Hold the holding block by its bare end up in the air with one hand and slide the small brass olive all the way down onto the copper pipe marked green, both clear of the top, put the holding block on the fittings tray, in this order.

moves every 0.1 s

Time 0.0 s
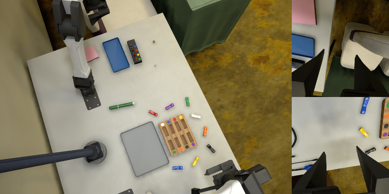C574 R563742227497600499462499592075 L427745420500600501462499592075

hold
L504500497500499500500
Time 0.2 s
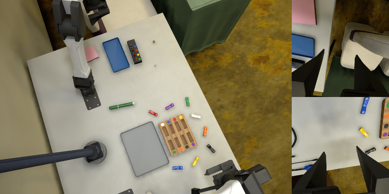C574 R563742227497600499462499592075 L427745420500600501462499592075

L509500493501497500494
L519501486501493500500
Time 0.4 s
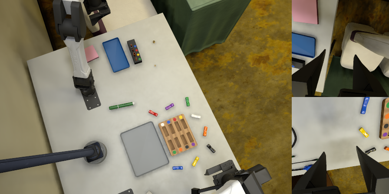C574 R563742227497600499462499592075 L429746419500600501459499591069

L531502479501488500494
L541501474501485500500
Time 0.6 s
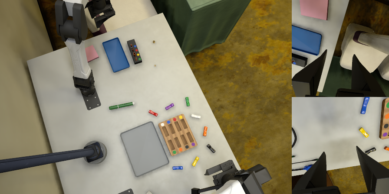C574 R563742227497600499462499592075 L434746415500600500454500589063

L545500470501482500495
L546500468501481500500
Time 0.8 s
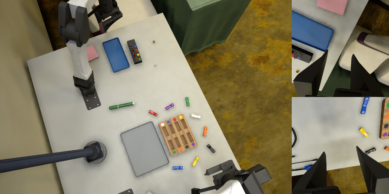C574 R563742227497600499462499592075 L445747408500600500441500580058

L546500468501481500494
L547500468501481500500
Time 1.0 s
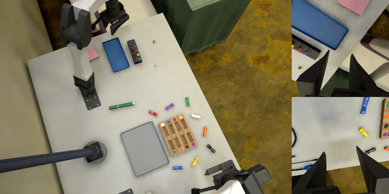C574 R563742227497600499462499592075 L455747402500600500431500572052

L548499467501481500495
L549500468501481500500
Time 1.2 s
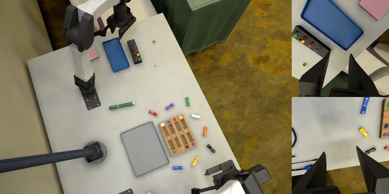C574 R563742227497600499462499592075 L464747395500600500422500562047

L551501470501481500495
L550501470501481501500
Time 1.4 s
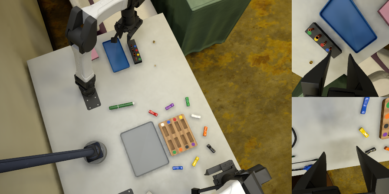C574 R563742227497600499462499592075 L475748389500600500414500551042

L548502470500482501494
L548502469499482501500
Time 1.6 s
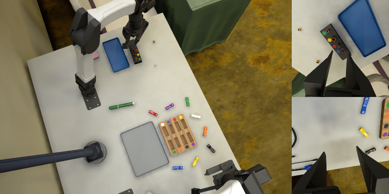C574 R563742227497600499462499592075 L484748383500600500408500540036

L548503468499481501495
L547504470500482500500
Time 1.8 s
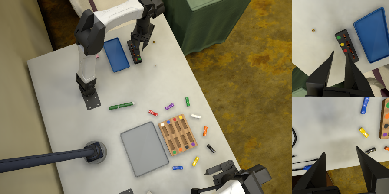C574 R563742227497600499462499592075 L493748377500600500404500528031

L546506472500482500497
L539512476500484500500
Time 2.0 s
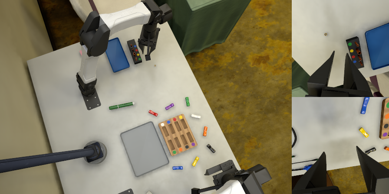C574 R563742227497600499462499592075 L502750371500600500401500516028

L528519480499486501497
L520523483499488501500
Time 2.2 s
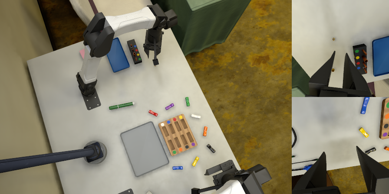C574 R563742227497600499462499592075 L507753368501600500400501506025

L514526486499490502500
L510524489499492502500
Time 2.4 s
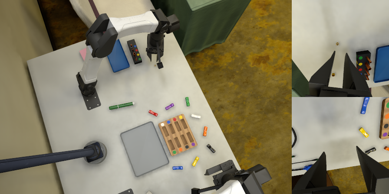C574 R563742227497600499462499592075 L510757366500600500400500500025

L507519492499494501500
L503512494499497501500
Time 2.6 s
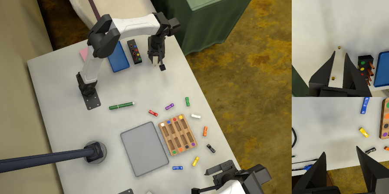C574 R563742227497600499462499592075 L511760365501600500400501496025

hold
L500505497
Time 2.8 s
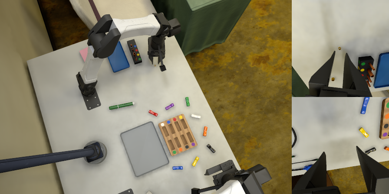C574 R563742227497600499462499592075 L511760365500600500400500496025

L500505498
hold
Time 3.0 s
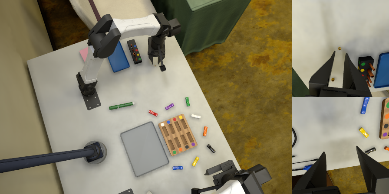C574 R563742227497600499462499592075 L511760365500600500400500496025

L500504498500500500500
L501502499500499498500
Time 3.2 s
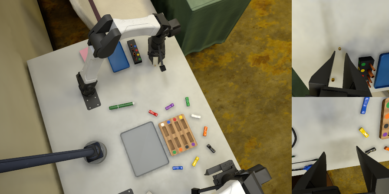C574 R563742227497600499462499592075 L511761365501600499400501495025

L500505500501499497500
L500508501502499496500
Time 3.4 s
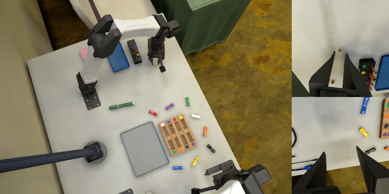C574 R563742227497600499462499592075 L511763365501600500400501495025

L501509502502499495500
L502508503502499495500
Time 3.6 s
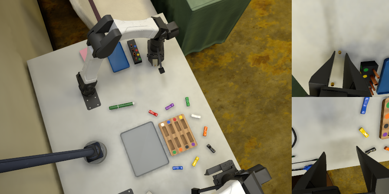C574 R563742227497600499462499592075 L511765365504600501400504495025

L501508503
L499510501500499499500
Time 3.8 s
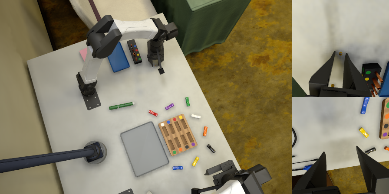C574 R563742227497600499462499592075 L511767365505600502400505495025

L499509499
L499508499
L499508500
hold
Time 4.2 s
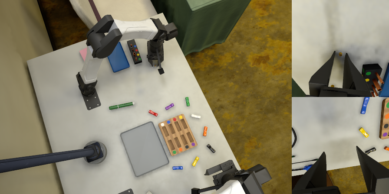C574 R563742227497600499462499592075 L511768365505600502400505495025

hold
L499508499500499501482
hold
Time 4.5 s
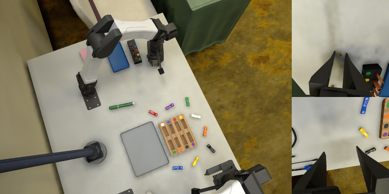C574 R563742227497600499462499592075 L511768365505600502400505495023

hold
hold
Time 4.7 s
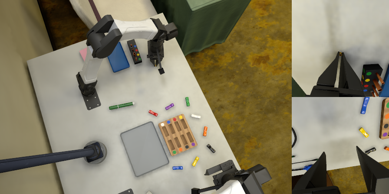C574 R563742227497600499462499592075 L512768365506600502400506495007

L498505500
L499497500500500500497
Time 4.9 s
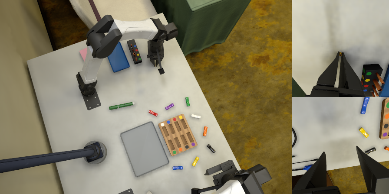C574 R563742227497600499462499592075 L512768365506600502400506494007

R500500500 L501486500501501499506
R498500503500497499500 L502475497501503499500
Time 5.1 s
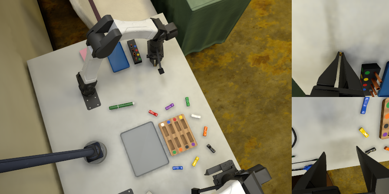C574 R563742227497600499461499592075 L511766365504600501400504495007

R495499506499493499495 L504465494501505498500
R492500511499489499500 L504459484501509497500
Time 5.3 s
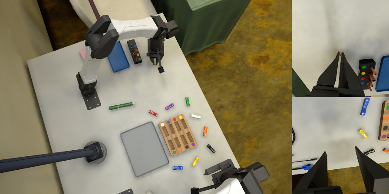C574 R563742228497600499458500591070 L511762364504600501400504497007

R489500516499485498496 L503459471501512497500
R487500519499482498500 L500468458500513499500
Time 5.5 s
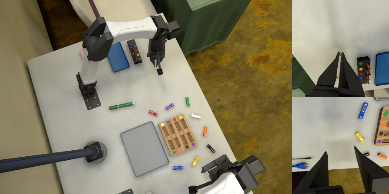C574 R561743231498600498450501587066 L511754359506600501400506505007

R487500521499480498496 L498479450500513500500
R487500522499480498500 L499489446500514500500
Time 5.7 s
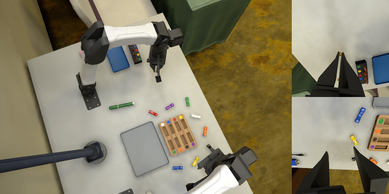C574 R558743235499600497439502579062 L511750349505600501401505514007

R487500521499480498496 L500497446501514499500
R486501521499480498500 L499505449501513500500
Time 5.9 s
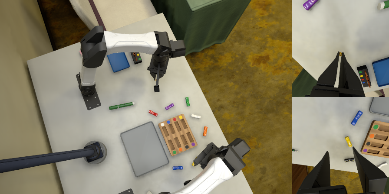C574 R555744240500600496427503568058 L512750336506600500404505526007

R486503521498480498495 L498511456501512501500
R487505521498480499500 L498518466500511501500
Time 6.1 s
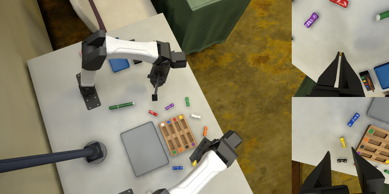C574 R553744243501600495420504560053 L512752329505600500405505531007

R488506522498480499496 L498526475500511501500
R488506522498480499500 L497533480500510501500
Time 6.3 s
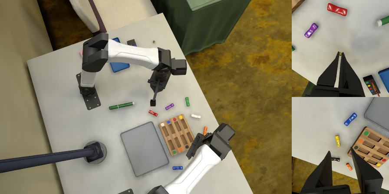C574 R551745248503600495413505549049 L512755324506600500408506538007

R488507523498480499496 L497534485500508502500
R488506524498480499500 L498529488500507502500
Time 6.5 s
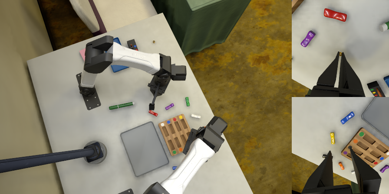C574 R547745253505600495406506534045 L512763320505600499410505544007

R489505524498481499496 L499523491500505501500
R490504524498481498500 L498518494500503501500
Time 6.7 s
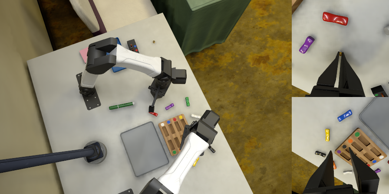C574 R545746256505600494403506525041 L512765319505600499411505546007

R491503521499483498500 L497513497500502501500
R493502516499487498500 L497510499
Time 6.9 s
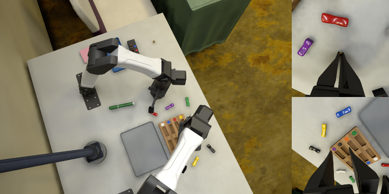C574 R543747261507600494401508511041 L512768319506600499412505546007

R496502512500492499500 L497508499
R499502507500496499500
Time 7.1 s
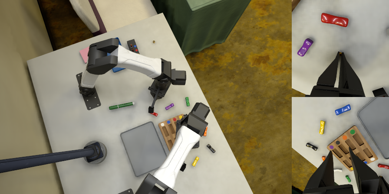C574 R542747262508600494401508507041 L512768319506600499412505547007

hold
hold
L497508499500501502517
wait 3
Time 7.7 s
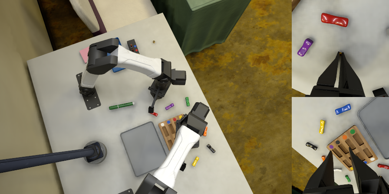C574 R542747263508599494401508507041 L512768319506600499412505547007

hold
hold
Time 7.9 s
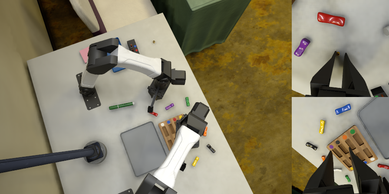C574 R542747263508599494401508507041 L511768319504600500412503547021

hold
R501502505500497499500 L505501496499501498500
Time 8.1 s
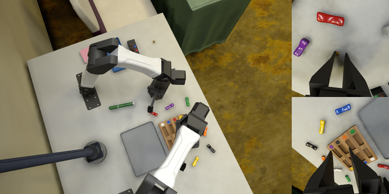C574 R542747263508599494401508507041 L510768319503600500412503547024

R500502507499495499497 L507491496499500496500
R497503511499491499500 L507478499498498496500
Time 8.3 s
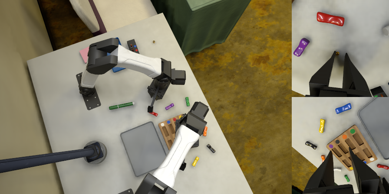C574 R542747263509599494400509504038 L511767320504600500412503547024

R493504516498487499500 L506465503497496496505
R490505520498483499500 L503454509496493496500
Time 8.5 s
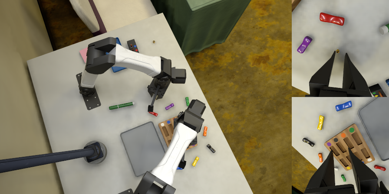C574 R540747266509599494401509496038 L511762320504600499411504545026

R489505522497481498500 L498449517495490497508
R488504523496480498500 L492452527494487499500
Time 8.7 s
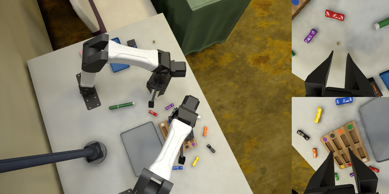C574 R538748270511599493402510484038 L510753323506600496408507539034

R487503524496480498497 L488460533493487500504
R486502524497480499500 L482473539493487501500
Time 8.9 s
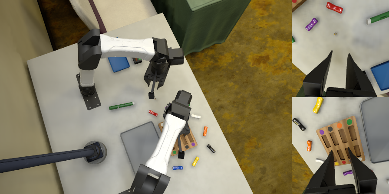C574 R536749273513599493404510473037 L509747328506600494406507532038

R486502524497480499500 L478485545493487502504
R486501525497479499500 L477492551492486501500
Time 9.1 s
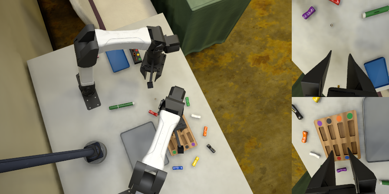C574 R532749279514599493410510458035 L504743339504599489403507521042

R487501524496480498500 L478497551492486501504
R487501523496480498500 L477499551492487501500
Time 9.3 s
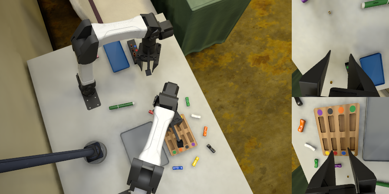C574 R530749282516599494415510449035 L501743347505599486401507514046

R486502524496479498496 L477500552492487502505
R486502524497479499500 L478500553492486502500
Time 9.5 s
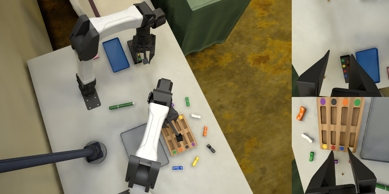C574 R527749288518598494425510435033 L495743360506598481400507503051

R486502524497479499497 L478500552492486502504
R486503523497480498500 L478501549493487502500
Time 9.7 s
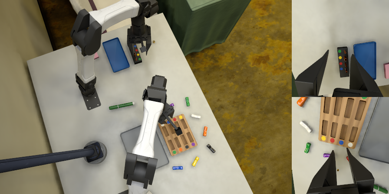C574 R524749293519598495435509425030 L491743371507597477400505493055

R486503524496480498500 L480504546493487501500
R486503524496480498500 L484512539493488501500
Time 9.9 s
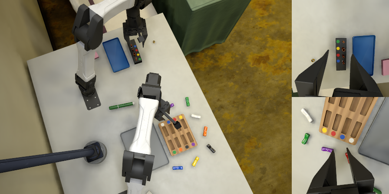C574 R522749297521598496445509417030 L487744380508596474401504484055

R486503524496480499500 L488521528493489501504
R485503523496479499497 L490526520494490502500
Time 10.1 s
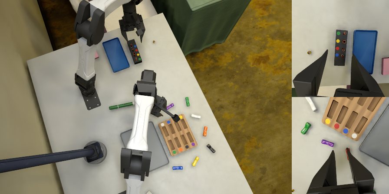C574 R519749302522597497457507410030 L484747386509595471403502477059

R486503523497479498500 L494526515495491501500
R487505523497480498500 L496524510496493500500
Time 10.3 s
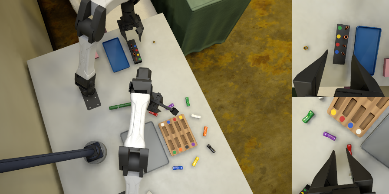C574 R517749305523597498467506406027 L483751389509595470404501472059

R487508523497480498500 L497520506496495500500
R489512520497480498500 L498513503
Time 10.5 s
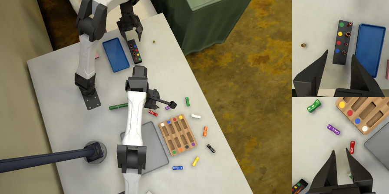C574 R514750311524597501483505402027 L482755391511594468405500468059

R491515516497480498497
R492517514498481498500
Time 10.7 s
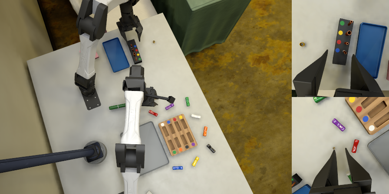C574 R512752314525597503496504400024 L482756391511594468405500468059

R492520512497482498500 L500504499
R493515509497485498500
